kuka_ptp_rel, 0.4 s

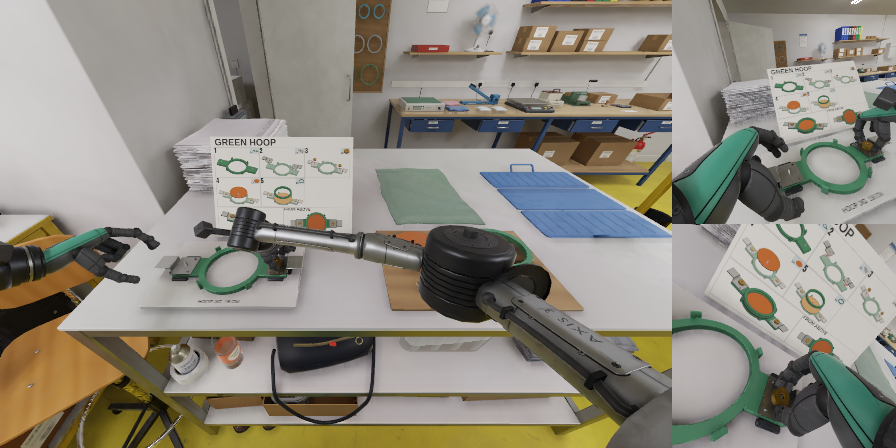R joints 73 -7 -89 68 36 -82 86, 505 152 44, 0 0 -100, 99 -13 0, 19, tips 9 30 123, 24 63 125, 7 64 125, -10 43 56, -22 42 51. L joints 70 101 -91 102 157 -28 -42, 437 411 123, 22 -57 -79, -97 0 -26, 66, tips 15 -6 124, 24 -87 125, 6 -87 126, -10 -41 66, -21 -39 60. Torso joints 424. Base. Head 0 38. Camera 89 -1 496, 78 0 -62, 0 -100 0

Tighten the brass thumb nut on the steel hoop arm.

R: PTP_REL {A1 0.09, A2 1.52, A3 -0.02, A4 1.67, A5 0.31, A6 2.19, A7 -2.94}
R: GRIP(6.2)
R: SET_thumb({thumb_x -17.2, thumb_y -34.5, thumb_z 15.0})
R: SET_index({index_x 2.8, index_y 14.9, index_z 5.4})
R: SET_middle({middle_x 2.1, middle_y 19.0, middle_z 8.7})
L: PTP_REL {A1 -0.05, A2 -0.02, A3 0.09, A4 0.08, A5 -0.16, A6 0.08, A7 0.17}
L: GRIP(66.0)
